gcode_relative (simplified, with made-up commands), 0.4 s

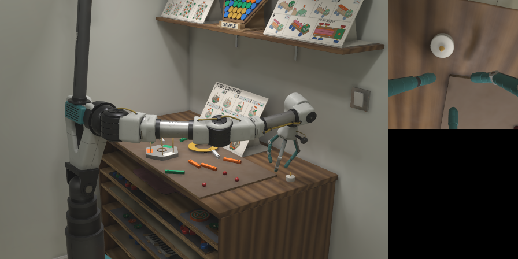R 675 -483 56, -1 26 -97, -89 44 13, 61, tips 0 -37 200, 32 18 200, -32 18 200. Base. Camera -833 -1756 863, 60 73 -32, 77 -64 0

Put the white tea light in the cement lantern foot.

G91 G1 X-0.4 Y-1.8 Z-1.2 A-0.2 B0.0 C0.1 S61.6
M100 (base) 0.0 -2.3 0.0
